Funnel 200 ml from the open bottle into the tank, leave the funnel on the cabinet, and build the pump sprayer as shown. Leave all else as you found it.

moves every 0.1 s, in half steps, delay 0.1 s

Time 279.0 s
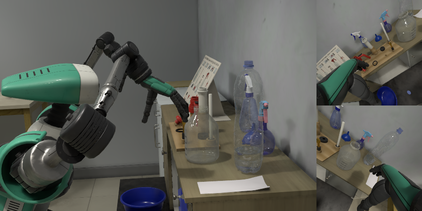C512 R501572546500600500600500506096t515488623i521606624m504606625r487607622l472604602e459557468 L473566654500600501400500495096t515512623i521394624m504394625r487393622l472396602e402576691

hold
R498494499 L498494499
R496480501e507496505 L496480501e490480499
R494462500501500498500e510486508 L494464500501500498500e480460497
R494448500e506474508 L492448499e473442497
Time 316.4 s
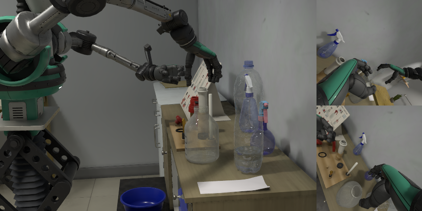C512 R532550580500600500583500555077t515501624i521593625m504593625r488594622l472594607e456480505 L511549630505500400400500495036t515479625i524428625m506428625r490459566l479461560e415521712

hold
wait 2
L485514512504500500500
L467530528511498501500
L452546545514498503500
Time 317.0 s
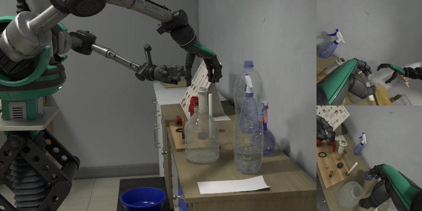C512 R532550580500600500583500555077t515501624i521593625m504593625r488594622l472594607e456480505 L510550631505501400400500495036t515479625i524428625m506428625r490459566l479461560e414521713

R497498501 L441556552519500503500
L434564558521500502500
L433566559521500502500
L434568558520500504500
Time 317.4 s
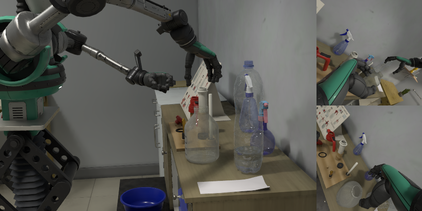C512 R531550580500600500583500555077t515501624i521593625m504593625r488594622l472594607e456480505 L498562641507514401400499493036t515479625i524428625m506428625r490459566l479461560e401520715

L434568556522500505500
L434570553523500503500
L434572549521500502500
L434576544521500502500
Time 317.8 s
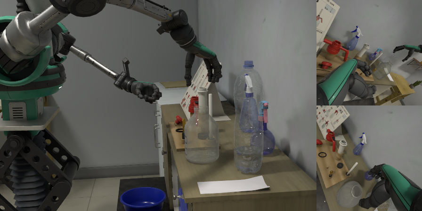C512 R532550580500600500583500555077t515501624i521593625m504593625r488594622l472594607e456480505 L484577652507529405400497492036t515479625i524428625m506428625r490459566l479461560e388520716

L433580537523498503500e460500495
L435582529523498503500
L437584521523500503500
L438588515523500503500e500496500
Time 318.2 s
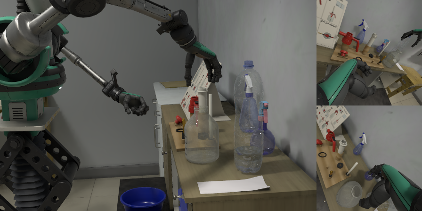C512 R532550580500600500583500555077t515501624i521593625m504593625r488594622l472594607e456481505 L470594660507544411401496490036t515479625i524428625m506428625r490459566l479461560e380520715

L439590509523498503500e512496504
L441594501523498503500e526502502
L442596494523498503500e534512504
L446594487523498503500e544522503
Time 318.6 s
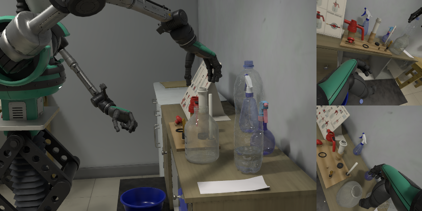C512 R531550580500600500583500555077t515501624i521593625m504593625r488594622l472594607e456480505 L457613662506558419401495488036t515479625i524428625m506428625r490459566l479461560e382519716

L446596483523498503500e548530498
L449596480521498502500e547542493
L448596482523498503500e543552491
L446598478522498505500
